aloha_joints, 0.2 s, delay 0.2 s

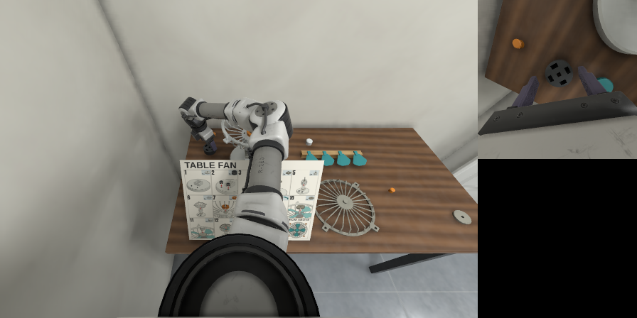R joints 18 93 -113 74 -94 72 107, 852 141 53, 15 -16 -98, -74 -67 -1, 78. Torso joints 671. Base. Head 0 52. Camera 245 0 697, 62 0 -78, 0 -100 0
[0.307, 1.615, -1.966, 1.293, -1.640, 1.255, 1.859, 0.71, 0.671, 0.000, 0.000, 0.000, -0.001, 0.900]

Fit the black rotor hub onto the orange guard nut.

[0.293, 1.568, -1.996, 1.269, -1.671, 1.218, 1.870, 0.71, 0.671, 0.000, 0.000, 0.000, -0.003, 0.898]
